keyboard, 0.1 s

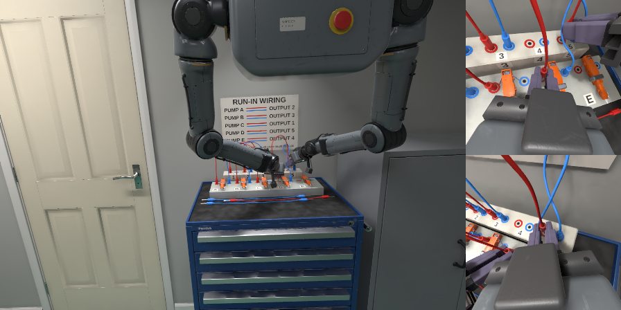R 285 348 1200, -37 57 73, 89 0 45, 12. L 208 382 1128, 32 57 75, 92 0 -39, 12. Base. Camera 463, -1 23 97, 100 5 0

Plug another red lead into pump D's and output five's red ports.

R> f8 x12 L> a1 f7 x12
